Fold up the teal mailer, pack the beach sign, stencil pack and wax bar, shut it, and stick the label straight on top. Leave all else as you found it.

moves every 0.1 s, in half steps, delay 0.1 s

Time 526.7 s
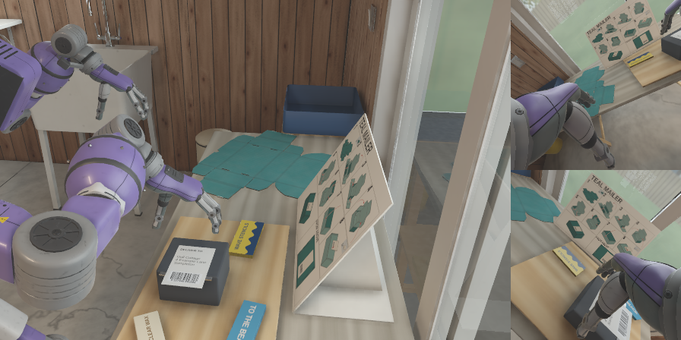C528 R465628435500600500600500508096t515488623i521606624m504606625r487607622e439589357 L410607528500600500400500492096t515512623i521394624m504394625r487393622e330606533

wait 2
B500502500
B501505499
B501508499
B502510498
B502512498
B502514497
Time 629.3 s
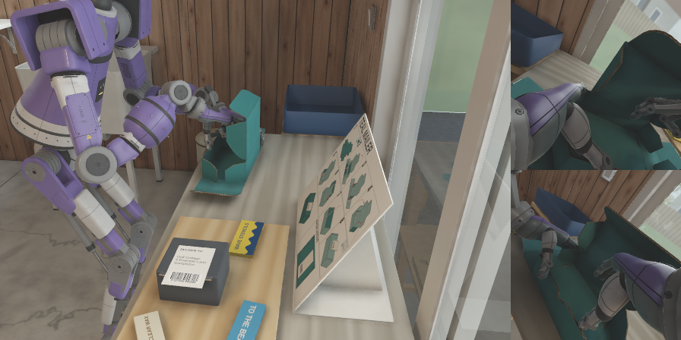C528 R477637558523597509591475533087t516494624i524596626m507596625r490541566e397628496 L486647580506546412401489487096t518537606i521370607m504370608r488369604e390631651

R551526501531486423500t498510502
R545510498530490436500t499503500
R526502498516494465500
R518496496504498490500t500499500
R521490496499500504500
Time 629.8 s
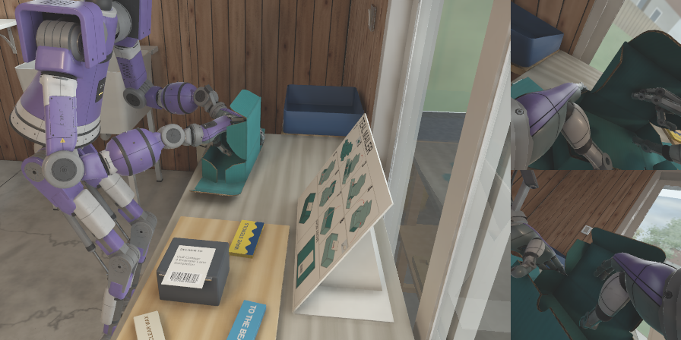C528 R487638559566568533561427530082t515499624i524596626m507596625r490541566e380629494 L486647580506546412401489487096t518537606i521370607m504369608r488369604e390631651

R520492495494502511500 Lt483497500
R520490495493500513500m499501500
R520492495494500514500m499502500
R521492493494500514500 Li499504502m500501501
R521494493494500514500m499504501 Li499505503
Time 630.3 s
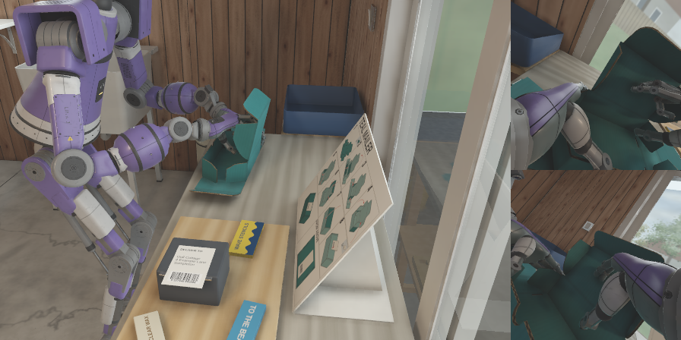C528 R492636558560574530566433533082t515498625i524596626m507594625r490541566e388627490 L486647580506546412401489487096t518537606i521368605m504369607r488369604e391631651

R524494493493500513500 Li499506504
R524498493494502514500 Li500507505m500503501
R526500492493502515500m498506500 Li500508506m500503502
R526502492493500515500m498507500e546480487 Li500509507m500504502
R526504492493500513500e544478488 Li500511507
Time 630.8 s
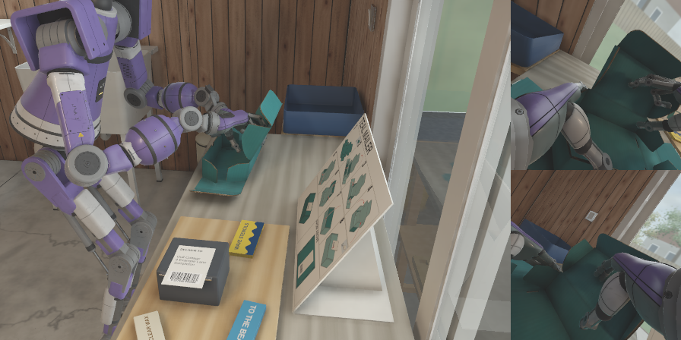C528 R497635556551582526574443536082t515498625i524596626m507593626r490541566e399623487 L486648580506546412401488487096t518537606i521366604m504368607r488369604e391631651

R526504492494502514500m498507500 Li500512508m500505502
R524508493494502514500 Li500513508
R524510493493500515500 Li500514508m500505502
R523512495493500515500 Li500514509
R506506497m499504500 Lt483496501i500514509m500505503
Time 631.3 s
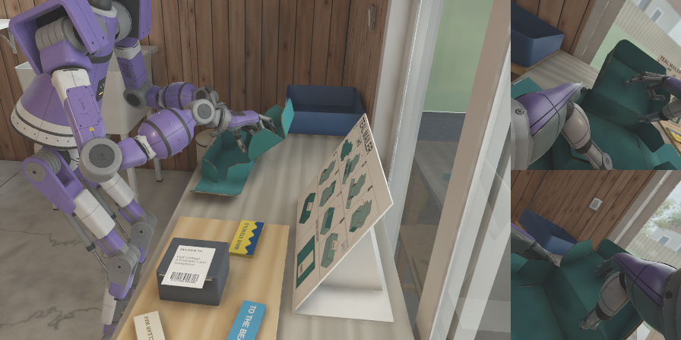C528 R502636555541589521579454539084t515498625i524596626m506597625r490541566e409619485 L486647581507546412402488487096t518537606i521367604m504369608r488369604e391631651

R472494505503502497500 Li500514509m500504502
R430488514504508493500m499501500 Li501514509
R396494522499522501500
R384498515494532520500m500497500
R390496495488534539500m501497500 Lm500498499
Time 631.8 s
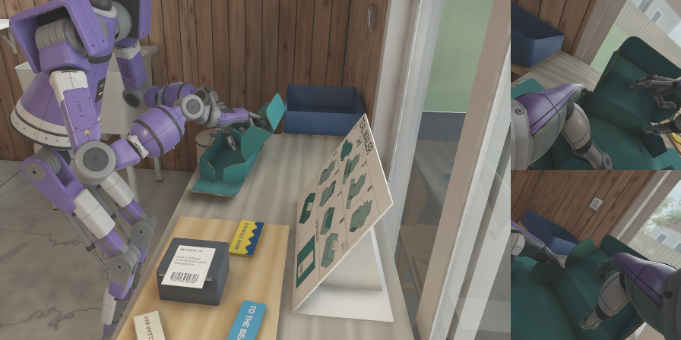C528 R491635556541589517582455535086t515498625i524596626m505601625r490541566e401623487 L486647581507546412402489486096t518537606i522374609m504373610r488369604e390631650

R405494464490532554500m501497500 Li500504502m500497499
R424500432502528557500m501497500 Li500502501m500497499
R447506404512530544500 Lt483497500i499501500
R473514382516536526500 Li499499499
R497520387513540507500 Li499499499
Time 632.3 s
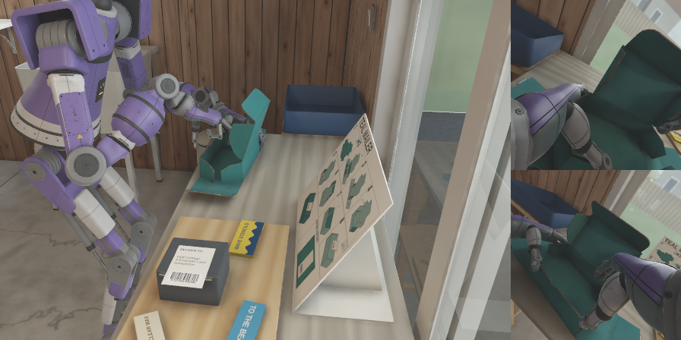C528 R467634545508599510599491510083t515498625i524596626m506596625r490541566e394625489 L486647580507546412402489487096t518536607i521377611m504370609r488369604e390631651

R516522404501538496500 Li500498499
R522516440495528491500 Lt483497499i500498499
R515508472494516494500 Li500498499
R506502492497506497500 Li500498499
Li500499499
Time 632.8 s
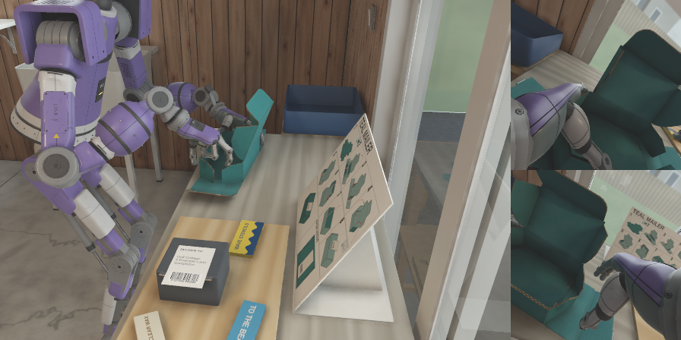C528 R469638525512599511598490483083t515498625i524596626m506596625r490541566e383623483 L486647580506546412401489487096t517537606i521372608m504370609r488369604e390631651

Li500499499
hold
hold
R500500503
hold
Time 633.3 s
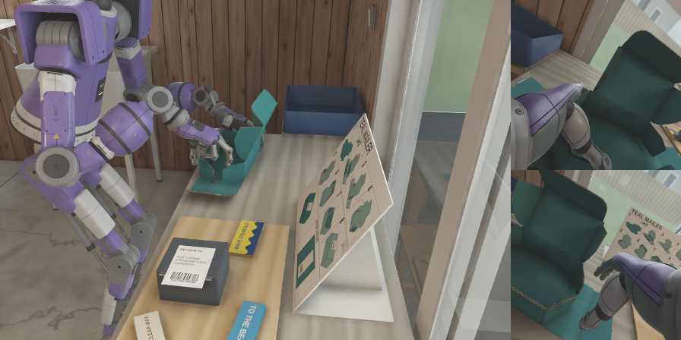C528 R469638525512599510598490483083t515498625i524596626m506596625r490541566e383623483 L486647580506546412401488487096t517537605i521370607m504370609r488369604e390631651

Lt483496501
hold
hold
R513530507485508493500t500501500m500499500
R524554516473516487500t500506501i500497500m500496500r500500499e502528545
R521554527476514490500t500502500i500499500m500499500r500499500e505528548 Li500501501
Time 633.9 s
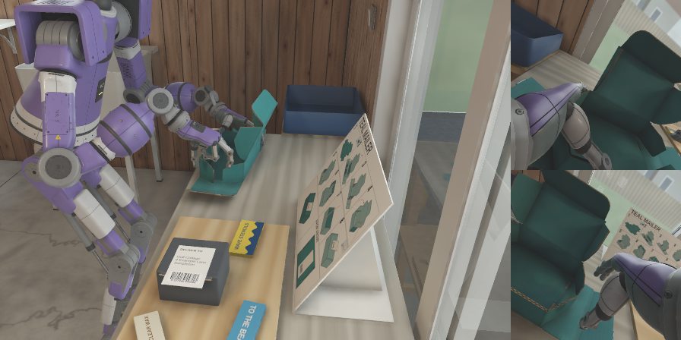C528 R471642525515599504597486480082t515498625i524596626m506595625r490541566e383624484 L486647580506546412401488487096t517537606i521370606m504370609r488369604e390631651

R514534529t500499500m500501500
R509520530t500497499i500501500r500500501
R509512533
R511506534
R511504537 Li500502501
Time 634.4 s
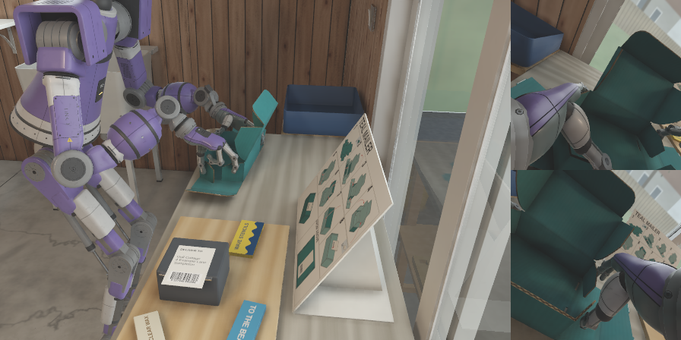C528 R474648533519598495595481477082t515498624i524595626m506595625r490540566e385629494 L486647580506546412401489487096t517537606i521370607m504370609r488369604e390631651

R511502537i500501500
R509502541
R510500545t503499500
R510500548i502501499
R512500547t505498500 Li500503502
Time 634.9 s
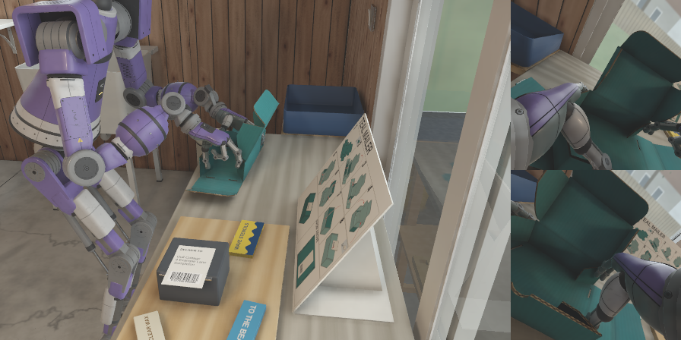C528 R476649542519598496595481477080t513500624i523594626m505595625r490540566e389632502 L486647580506546412401488487096t517537606i521369606m504370608r488369604e390631651

R512502541t503498500i502502499m501501500
R508502528t503497500 Li499504503
Rm501501500
R500500503t502495500i500501501
Ri499500501 Li500504503
